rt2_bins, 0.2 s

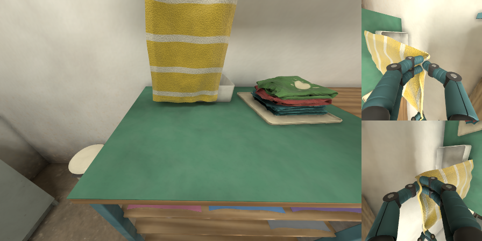R 618 -144 431, 82 -1 -57, -57 -1 -82, 0, tips 0 -9 145, 12 3 146, -12 4 147. L 619 66 423, 82 0 -57, 57 1 82, 0, tips 0 10 144, 12 -4 146, -12 -5 146. Base. Head 0 36. Camera 196 0 258, 81 0 -58, 0 -100 0

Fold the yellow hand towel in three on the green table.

0 128 125 129 128 128 128 255 128 128 128 128 128 128 128 128 128 128 125 126 128 128 128 255 128 128 128 128 128 128 128 128 128 128 128 128 128 128
